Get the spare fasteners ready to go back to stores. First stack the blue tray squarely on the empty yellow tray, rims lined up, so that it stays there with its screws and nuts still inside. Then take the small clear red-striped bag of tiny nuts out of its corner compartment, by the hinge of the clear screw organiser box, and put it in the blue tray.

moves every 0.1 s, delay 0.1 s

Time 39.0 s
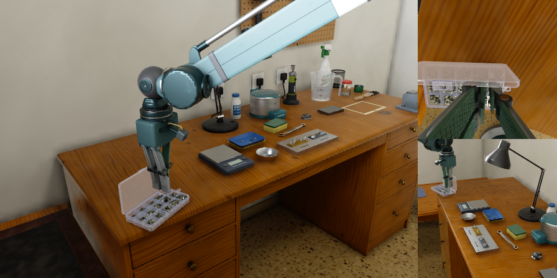C523 R462634482500600500554500584006e593488428

R508503505
R505505505
R502506503
R498504504
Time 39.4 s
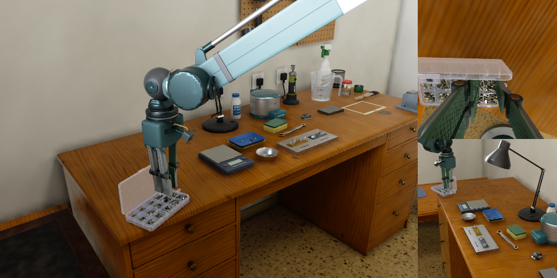C523 R465635483500600500555500584032e594486429

R494502505
R492501505
R492501505
hold
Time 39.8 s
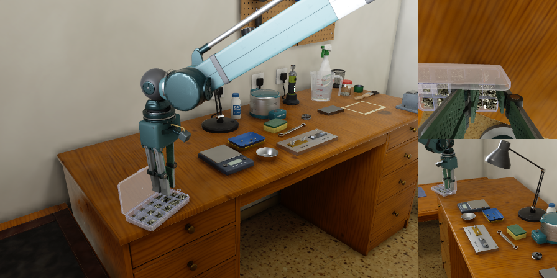C523 R462636486500600500555500584032e593489430

R500500500
R502499499
hold
hold
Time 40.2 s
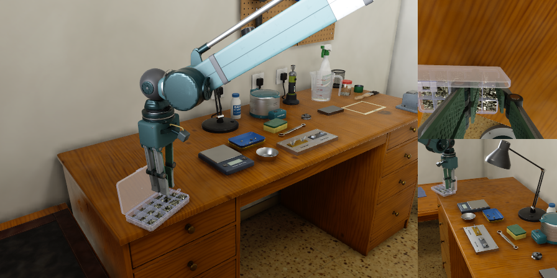C523 R462636486500600500555500584032e593490430

hold
R500503500
R500505500
R500505500
R500503500
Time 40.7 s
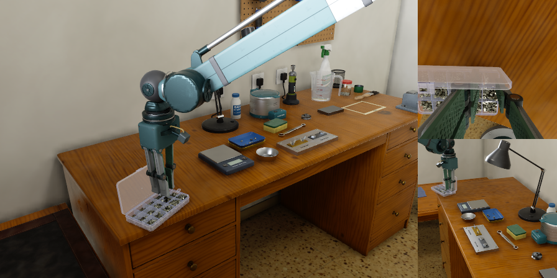C523 R462637486500600500555500584032e592490430

R500502500
R500501500500500500490
hold
hold
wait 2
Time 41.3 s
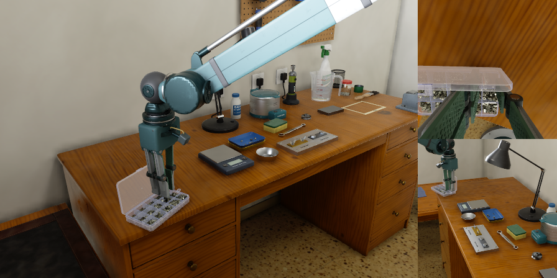C523 R462638486500600500555500584032e592491430

hold
R500500500500500500491
hold
R500500500500500500495
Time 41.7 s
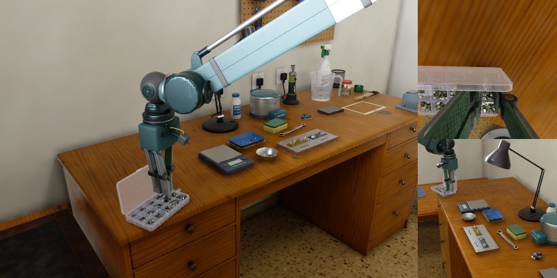C523 R462638486500600500555500584013e592491430

hold
hold
hold
hold
R500501500500500500495
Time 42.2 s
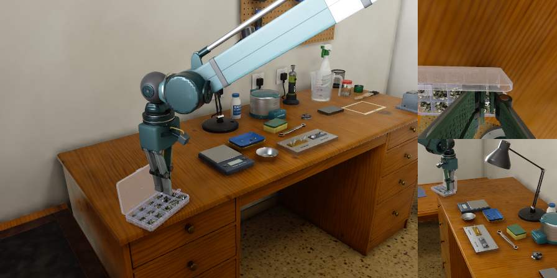C523 R462638486500600500555500584005e592491430

hold
hold
hold
hold
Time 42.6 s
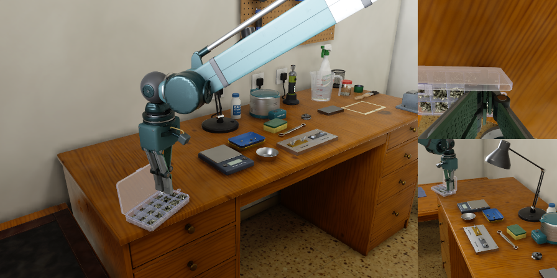C523 R462638486500600500555500584000e592491430

R500500500
R501497501
R502493501
R502490501
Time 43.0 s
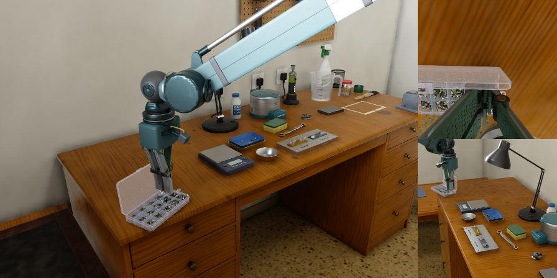C523 R463637486500600500555500584000e592490430

R501488501
R500489501
hold
hold
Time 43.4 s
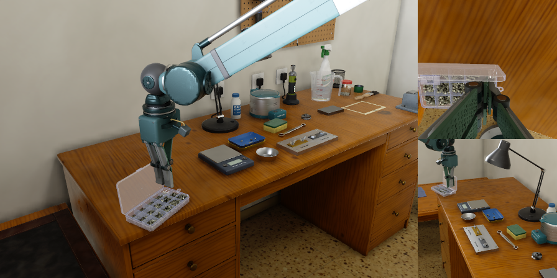C523 R463632486500600500555500584000e594487430

R507499495500499500540
R514497491501497501540
R514498491502493503540
R509500494503490504540
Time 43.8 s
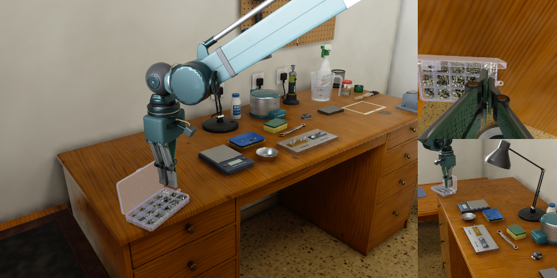C523 R467632484498600501552500586005e596483429

R506501496504488505540
R506501496504487505540
R506501497504487505540
R505501497503489504540
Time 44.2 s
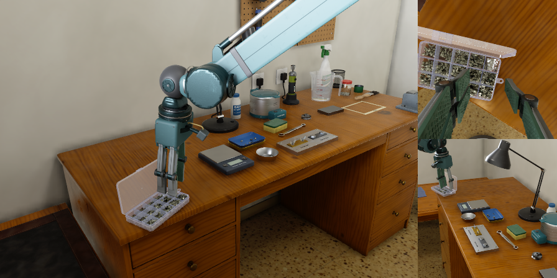C523 R470632482489599506535498594077e600475426

R504501498502491503540
R502501499501494502540
R502500499501497501540
R501500499500499500523
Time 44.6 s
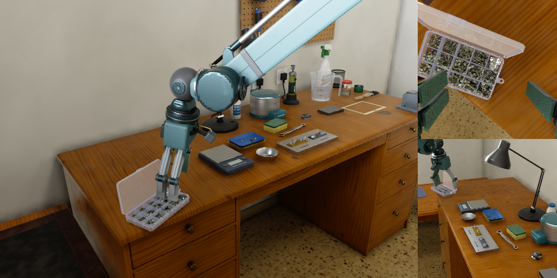C523 R471633481484598507523497597152e603471425

hold
hold
R501500499500497502500
R502501499500494504500
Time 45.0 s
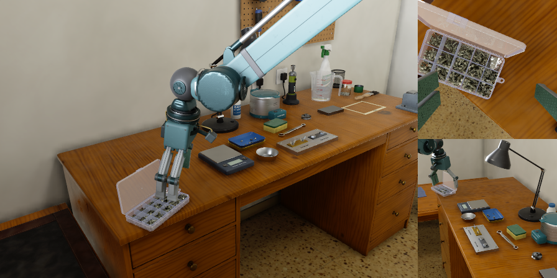C523 R471633481484598507522497597164e603471425

R504502499500490505500
R504503499499487506500
R505503498499485508500
R505502498499485508500
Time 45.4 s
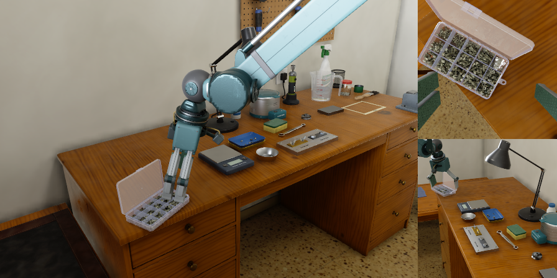C523 R473634480474597503506498600164e606468426

R506502497498485508500
R505503497498484508500
R505503498499484508500
R505503498499485508500
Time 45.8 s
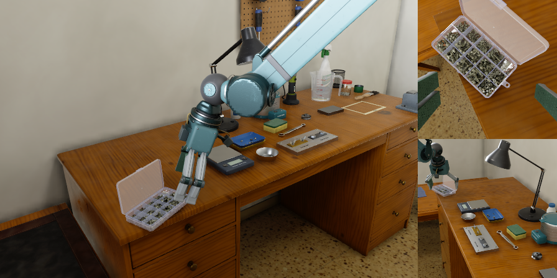C523 R475635479463593494482499598164e610465430

R506503498498485507500
R505503498498484507500
R504503497498484508500
R505502497498485508500
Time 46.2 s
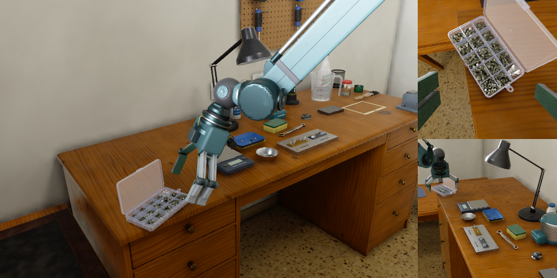C523 R477636478455588483459496591164e612466434

R506502498498485508500
R505503498499484507500
R505503498499484507500
R505503497498485507500
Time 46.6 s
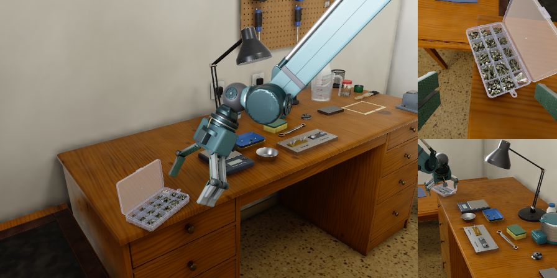C523 R480637477450582471439491579164e612469440

R505504497498487507500
R503505498499489505500
R500509498499492503500
R497514496499495502500
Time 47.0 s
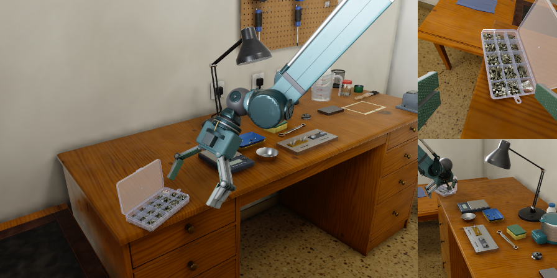C523 R482639476449577460427486567164e612473445

R496515495
R496513495
R497508497
hold
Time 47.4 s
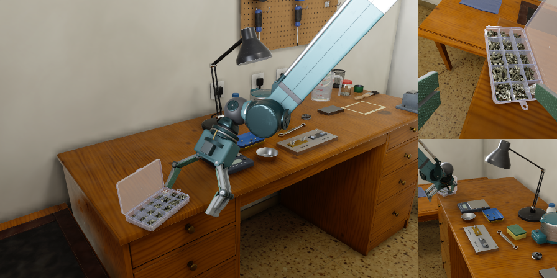C523 R480645474449575458425485565164e609479447

hold
R500502500500499500500
R500503499
R499504499
R499503498
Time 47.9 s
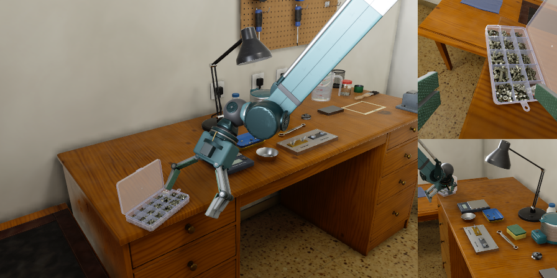C523 R480646474450576458424485564164e608480447

hold
R500501499
R499501499
R498500498
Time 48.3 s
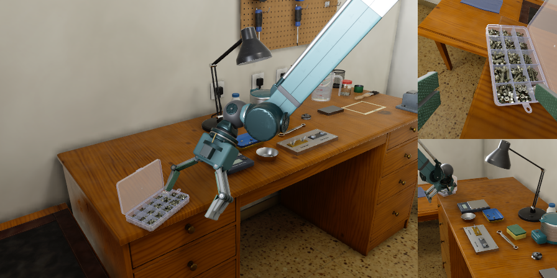C523 R480647473450576458425485564164e607480447

R498500498
R498500498
R499500498
R499500498
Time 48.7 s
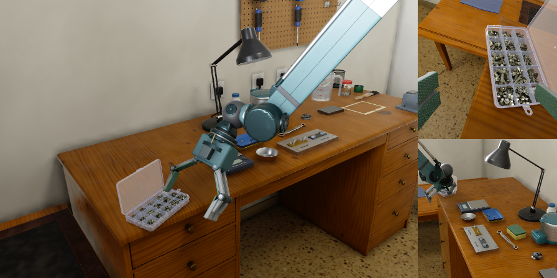C523 R479647473450576458425485564164e607480446

R498500498
R498499498499499500500
R499499498
R499499498
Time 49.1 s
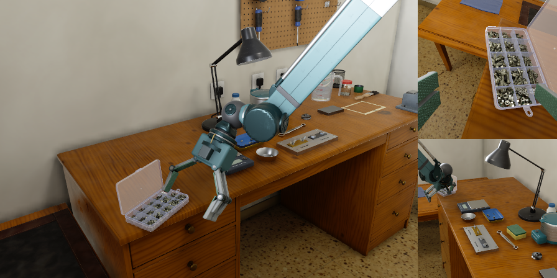C523 R478647472449575458425485564164e607480446

R498499497
R498499497
R498499497
R498499497
